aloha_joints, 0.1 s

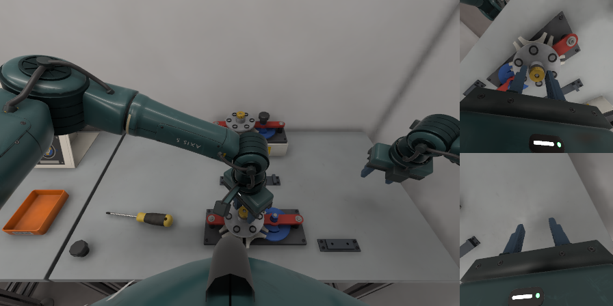R joints 60 74 -73 108 -118 72 60, 460 -398 118, 29 -13 -95, -38 -93 1, 50. L joints 93 5 -113 98 -91 67 -139, 369 -36 91, 1 0 -100, 78 62 1, 38. Torso joints 497. Base. Head 0 46. Camera 110 0 566, 70 0 -72, 0 -100 0
[1.616, 0.092, -1.979, 1.716, -1.592, 1.167, -2.420, 0.34, 1.046, 1.290, -1.273, 1.891, -2.058, 1.251, 1.047, 0.45, 0.497, 0.000, 0.000, 0.000, 0.001, 0.799]

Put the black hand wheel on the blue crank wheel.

[1.636, 0.105, -1.964, 1.739, -1.577, 1.181, -2.416, 0.34, 1.046, 1.290, -1.273, 1.892, -2.058, 1.252, 1.048, 0.45, 0.497, 0.000, 0.000, 0.000, 0.003, 0.797]
